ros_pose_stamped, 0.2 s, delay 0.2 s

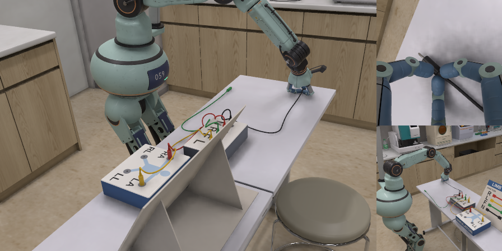R 593 277 735, 0 55 -83, 1 -83 -55, 9, tips 0 -17 132, 10 4 133, -10 4 133. Base. Camera 968 -1180 1417, -48 73 -49, 85 52 -6
pose: {position: {x: 0.5930, y: 0.2772, z: 0.7353}, orientation: {x: -0.958, y: -0.006, z: -0.002, w: 0.288}}
gripper: {position: 0.0090}
thumb: {thumb_x: 0.0000, thumb_y: -0.0166, thumb_z: 0.1321}
index: {index_x: 0.0097, index_y: 0.0044, index_z: 0.1331}
middle: {middle_x: -0.0096, middle_y: 0.0037, middle_z: 0.1332}
base: {forward: 0.0000, left: 0.0000, turn_left: 0.000}

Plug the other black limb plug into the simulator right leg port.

pose: {position: {x: 0.5920, y: 0.2769, z: 0.7420}, orientation: {x: -0.958, y: -0.005, z: -0.001, w: 0.287}}
gripper: {position: 0.0000}
thumb: {thumb_x: 0.0000, thumb_y: -0.0131, thumb_z: 0.1305}
index: {index_x: 0.0053, index_y: 0.0029, index_z: 0.1296}
middle: {middle_x: -0.0036, middle_y: 0.0026, middle_z: 0.1293}
